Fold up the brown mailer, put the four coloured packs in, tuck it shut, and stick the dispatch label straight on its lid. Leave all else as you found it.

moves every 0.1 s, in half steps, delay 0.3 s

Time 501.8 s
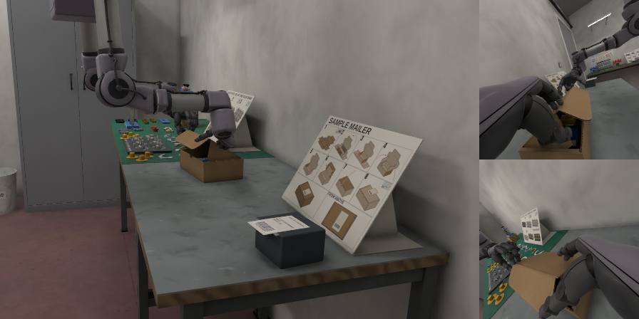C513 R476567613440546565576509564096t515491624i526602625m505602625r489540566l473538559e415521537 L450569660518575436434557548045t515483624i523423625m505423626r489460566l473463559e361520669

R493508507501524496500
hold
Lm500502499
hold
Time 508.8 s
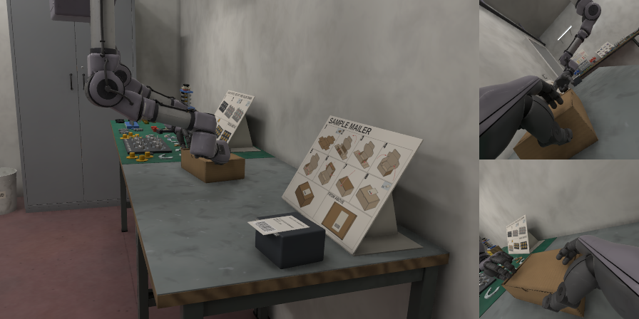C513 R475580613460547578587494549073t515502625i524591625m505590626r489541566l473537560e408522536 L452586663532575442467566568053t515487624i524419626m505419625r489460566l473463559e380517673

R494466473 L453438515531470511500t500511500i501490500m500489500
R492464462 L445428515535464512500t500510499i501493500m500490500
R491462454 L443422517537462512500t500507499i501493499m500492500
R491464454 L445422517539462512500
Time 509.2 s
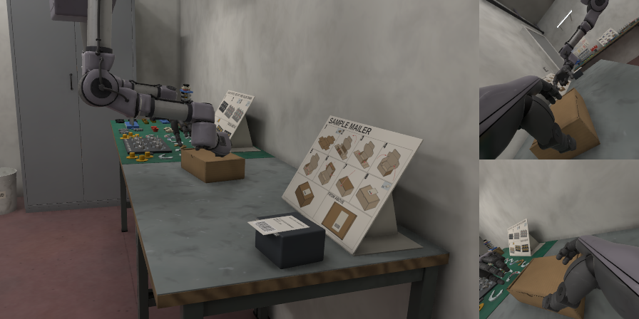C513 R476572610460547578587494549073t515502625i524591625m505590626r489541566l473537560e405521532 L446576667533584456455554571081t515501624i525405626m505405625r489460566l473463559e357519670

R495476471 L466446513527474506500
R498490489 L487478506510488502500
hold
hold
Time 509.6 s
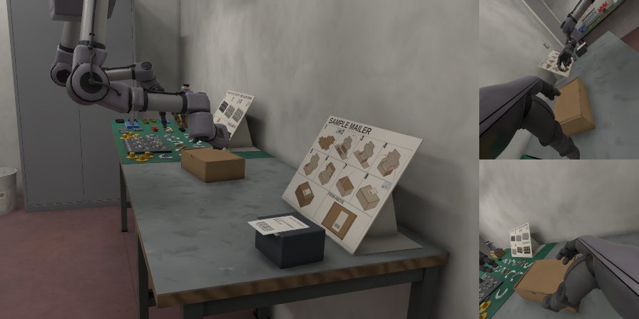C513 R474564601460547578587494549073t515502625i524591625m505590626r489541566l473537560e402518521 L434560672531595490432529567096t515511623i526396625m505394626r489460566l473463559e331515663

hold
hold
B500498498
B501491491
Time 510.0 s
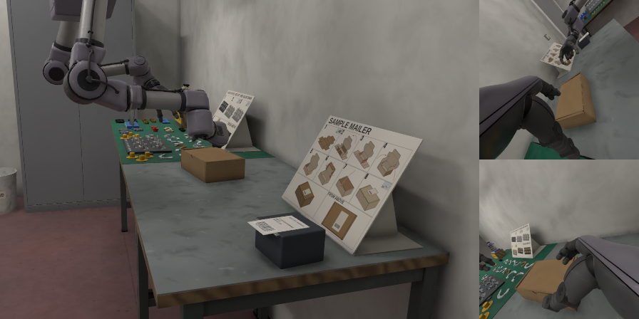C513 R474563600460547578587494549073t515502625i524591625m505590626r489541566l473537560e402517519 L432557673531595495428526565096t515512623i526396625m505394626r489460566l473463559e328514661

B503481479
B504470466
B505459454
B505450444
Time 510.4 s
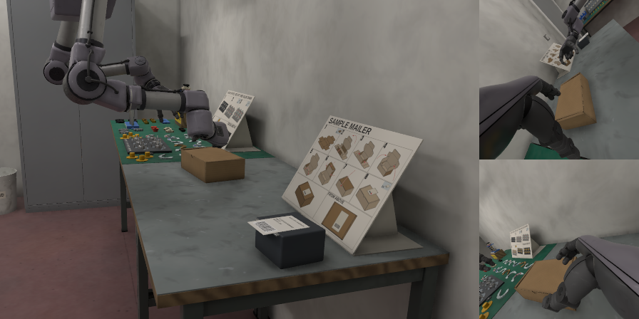C513 R474563598460547579588494548073t515502625i524591625m505590626r489541566l473537560e402517517 L433557671530595495429526565096t515512623i526396625m505394626r489460566l473463559e329514661

B505444437
B506438430
B506435427
B506434426
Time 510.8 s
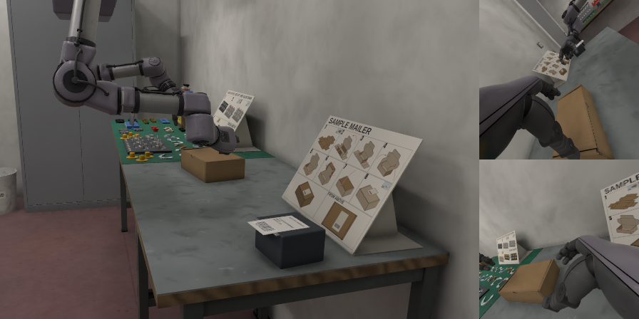C513 R483563571471547583593494536073t515502625i524591625m505590626r489541566l473537560e400517500 L452557649530595491438526574096t515512623i526396625m505394626r489460566l473463559e347514652

B506435428
B506439431
B505442435
B505449443
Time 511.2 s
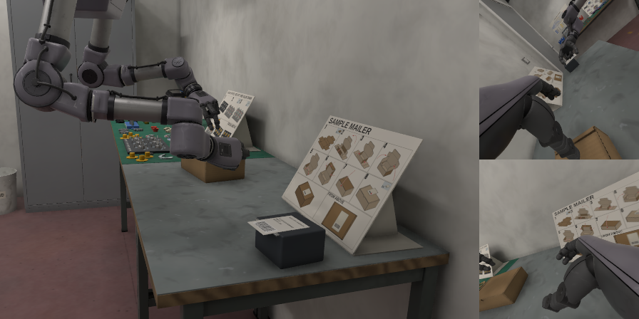C513 R488563523490547588599494515073t515502625i524591625m505590626r489541566l473537560e392517472 L475557606527595485456526586096t515512623i526396625m505394626r489460566l473463559e373514632

B504459453
B504468463
B503478474
B501490488
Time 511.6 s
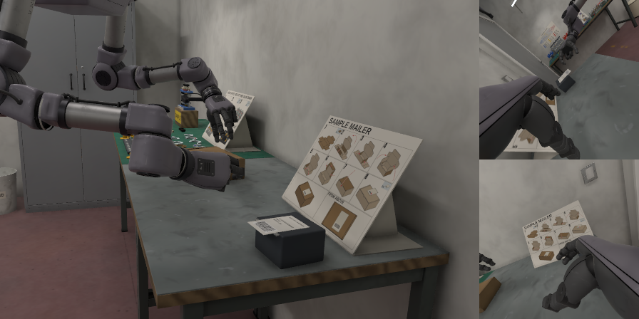C513 R485563484505547588600494497073t515502625i524591625m505590626r489541566l473537560e380517449 L487557568524595480472526592096t515512623i526396625m505394626r489460566l473463559e393514610

hold
hold
hold
hold
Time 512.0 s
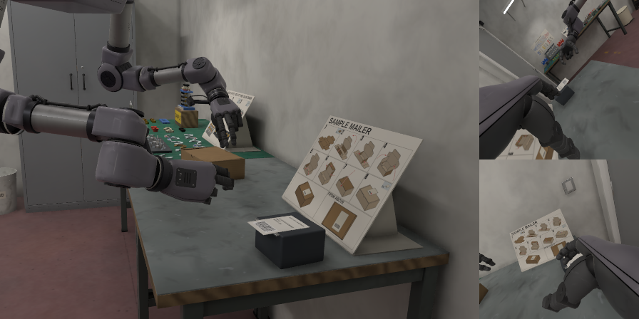C513 R480563463514547587599494487073t515502625i524591625m505590626r489541566l473537560e374517441 L490557546522595478481526595096t515512623i526396625m505394626r489460566l473463559e400514600

hold
hold
R501488494484502483500t500502500i500498500m500498500
R500478488469504465500t500505500i499494500m500494500
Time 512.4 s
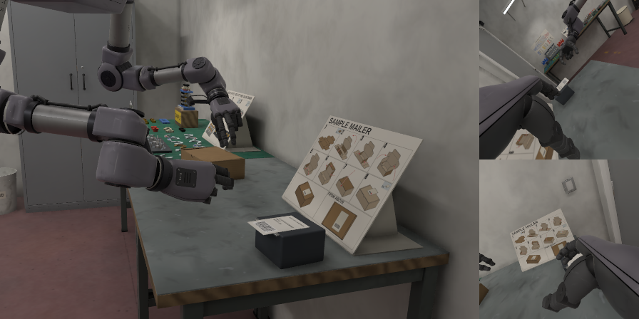C513 R480563464514547587599494487073t515502625i524591625m505590626r489541566l473537560e374517441 L490557547522595478481526595096t515512623i526396625m505394626r489460566l473463559e399514600

R501484482462504457500t500509500i499491500m500491500
R504496478462504457500t500510500i499490500m500490500
R507506479464504458500t500511500i499490500m500490500
R509512479464504458500t500510500i499489500m500489500
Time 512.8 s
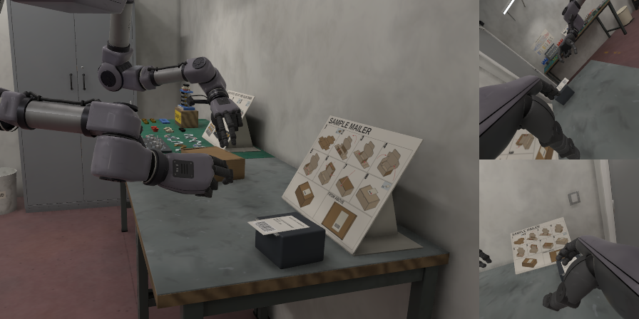C513 R481561462524556579596475488066t515506625i524586625m505586626r489541566l473537560e371516441 L490557547522595478481526595096t515512623i526396625m505394626r489460566l473463559e400514600

R513520480464504458500t500510500i499489500
R517526482464504458500t500509500i500495500m500494500
R523532483462504459500t500503500i500496500m500496500
R530540489462504459500i500499500m500499500
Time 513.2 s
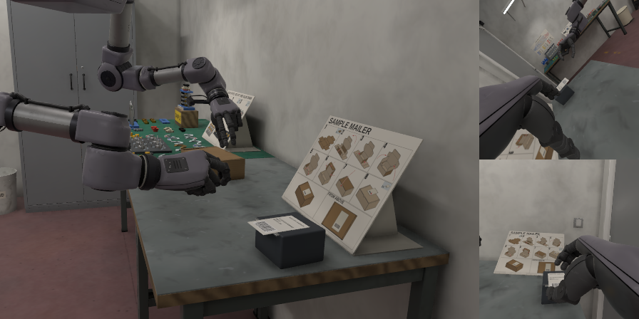C513 R483563457546564561583444497039t515519625i523573625m505573626r489541566l473537560e368514438 L490557547522595478481526595096t515512623i526396625m505394626r489460566l473463559e400514600

R545552499462504457500t500506498i500495499m500496498r500500499l500500499
R551556508468504462500t500502500i500499500m500499500r500499500l500501500
R537538508480502476500t500503500i500499500m500498500
R514514502t500499501i500502501m500501501l500500501
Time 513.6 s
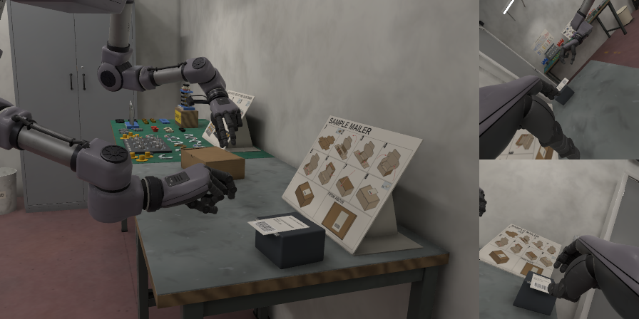C513 R490570453568560542562422513029t515524625i522568625m505568626r489541566l473537560e375516436 L490557547522595478481526595096t515512623i526396625m505394626r489460566l473463559e399514600

R498504498498500500500i500501500
Rm500501500
R500500502
R502502502
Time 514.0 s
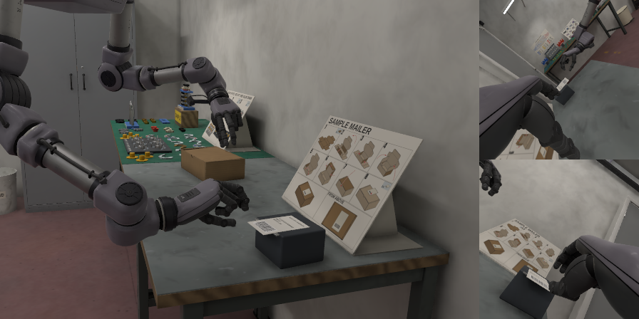C513 R497576454577554534550416522025t515527624i522567626m505567626r489540566l473538560e388519440 L490557547522595478481526595096t515512623i526396625m505394626r489460566l473463559e399514600

R513518506
R528532513
R536536518
R534534518
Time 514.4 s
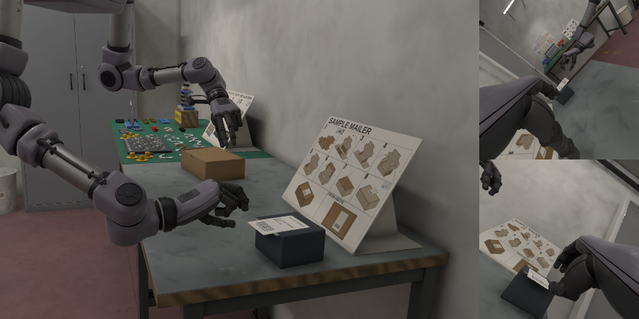C513 R497577454577554534550416522026t515526625i522567625m505567625r489540566l473538560e388519440 L490557547522595478481526595096t515512623i526396625m505394626r489460566l473463559e399514600

R528524513
R527514510
R523512510
R521510509
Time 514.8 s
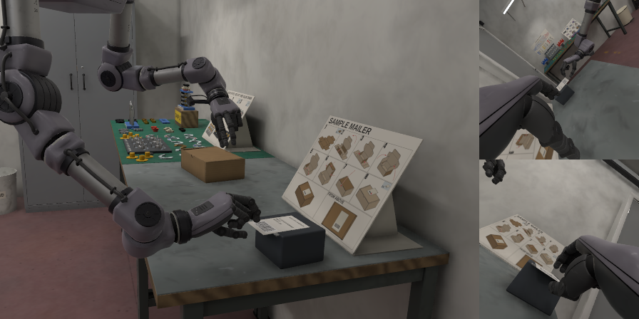C513 R504585458577554534549416521026t515526625i522567625m505567625r489540566l473538560e401520442 L490557547522595478481526595096t515512623i526396625m505394626r489460566l473463559e399514600

R513504506
hold
R498502500
hold
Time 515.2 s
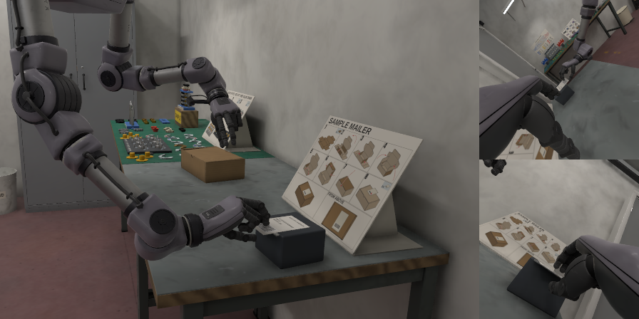C513 R509587460577554534549416522026t515526625i522567625m505567625r489540566l473538560e410520443 L490557547522595478481526595096t515512623i526396625m505394626r489460566l473463559e399514600

hold
hold
hold
R500500502
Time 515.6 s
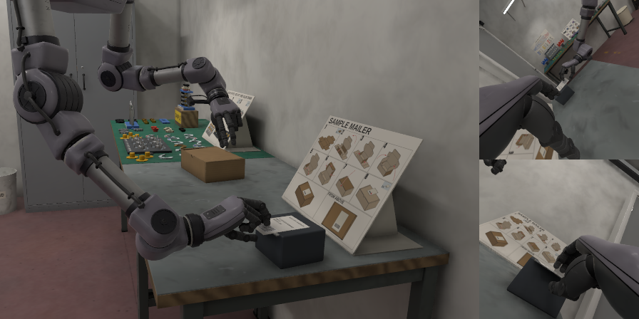C513 R509587460577554534550416522026t515526625i522567625m505567625r489540566l473538560e411520443 L490557547522595478481526595096t515512623i526396625m505394626r489460566l473463559e399514600

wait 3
Rt500503500i500498500m500498500
Rt500506500i500495500m500495500
Rt500506500m500495500
Rt500505500i500495500m500495500
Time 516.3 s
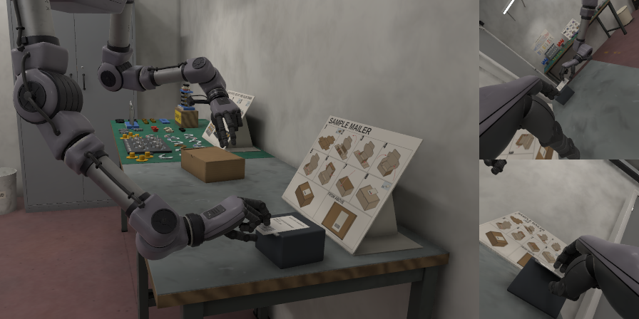C513 R509587460577554534550416522026t515526625i522567625m505567625r489540566l473538560e411520443 L490557547522595478481526595096t515512623i526396625m505394626r489460566l473463559e399514600

Rt500505500i500495500m500495500
Rt500505500i500495500m500495500
Rt500505500i499495500m500494500
Rt500505500i499494500m500497500
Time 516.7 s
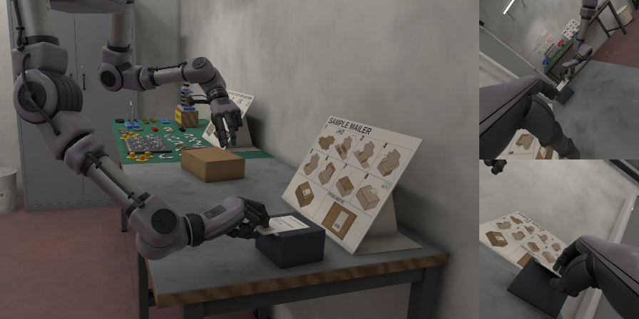C513 R509587460577554534550416522013t515533625i522561625m505561626r489540566l473538560e411520443 L490557547522595478481526595096t515512623i526396625m505394626r489460566l473463559e399514600

R500502500t500506500i500500499m500500499
Rt500503499i500498499m500497499
Rt501507497i500494498m500494498r500501498l500500498
Rt501507496i499493498m500493497r500500497
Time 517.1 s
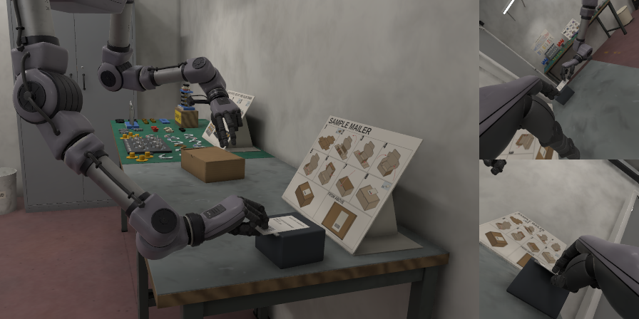C513 R509587460577554534550416522003t515538625i521557626m505558626r489540566l473538560e410520443 L490557547522595478481526595096t515512623i526396625m505394626r489460566l473463559e399514600

Rt501509497m500493497r500500497l500500497
Rt501509497i500494498m500493497r500500497
Rt501510497m500493497r500500497l500500498
Rt501511496i499493497m500492496r500500497l500500498
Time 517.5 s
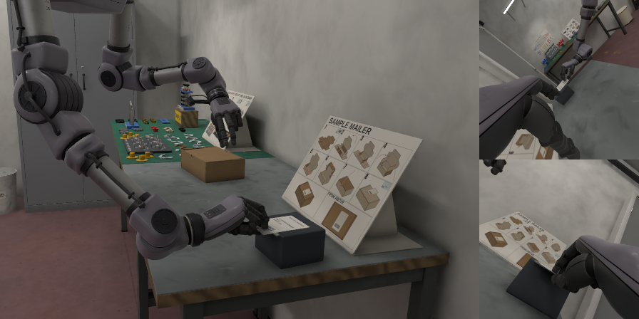C513 R509586460577554534549416522001t515540624i521556625m505557626r489540564l473538558e411520443 L490557547522595478481526595096t515512623i526396625m505394626r489460566l473463559e399514600

hold
R498504500t501511496i499492497m500491496r500501497l500500498
R492498497
R487492494r500501498l500501498
